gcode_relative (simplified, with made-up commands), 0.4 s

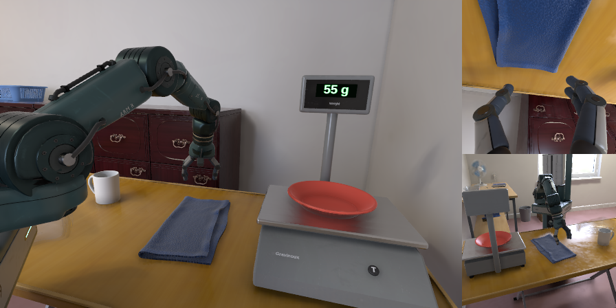R 549 353 109, 6 31 -95, -93 37 6, 77, tips 0 -46 123, 10 46 124, -10 46 124. Camera 270 -364 360, 46 86 -23, 88 -47 2

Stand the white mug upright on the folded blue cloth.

G91 G1 X-77.1 Y45.3 Z25.0 A-5.5 B0.0 C7.3 S105.9
M100 (thumb) 0.0 -7.3 -0.4
M100 (index) 0.0 5.5 -0.4
M100 (middle) 0.0 5.5 -0.4
